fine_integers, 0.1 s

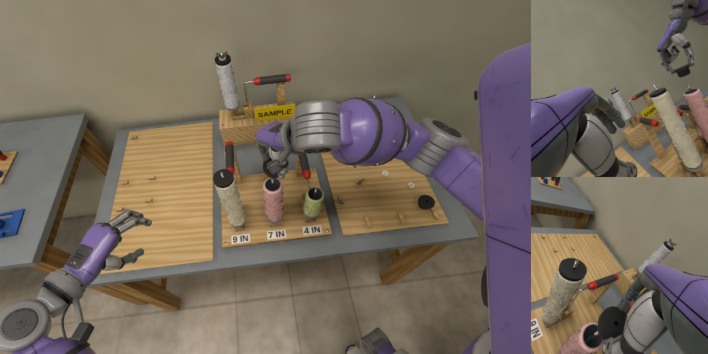R 537 11 346, 0 1 -100, 100 8 0, 29, tips 15 15 125, 15 72 125, 7 45 62, -10 43 56. L 550 335 312, 27 -53 -81, -58 58 -57, 51, tips 15 -14 124, 24 -80 125, 6 -79 125, -10 -40 66. Base. Camera 212 189 861, 49 -24 -84, -51 -86 -6
53671,1053,34641,-21213,-23074,-83,2885,1497,1468,12457,1453,7214,12550,664,4492,6247,-1046,4314,5586,54997,33461,31196,-10343,27300,-9512,5063,1507,-1385,12431,2383,-7952,12524,596,-7943,12528,-1004,-4027,6598,0,0,0

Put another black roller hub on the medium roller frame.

53765,1018,34290,-21212,-23071,-87,1386,1582,2705,12331,1666,6071,12287,667,4496,6242,-1044,4317,5579,54987,33449,31225,-10342,27300,-9510,5066,1511,-1390,12432,2382,-7955,12523,594,-7939,12528,-1003,-4027,6606,19,10,-1
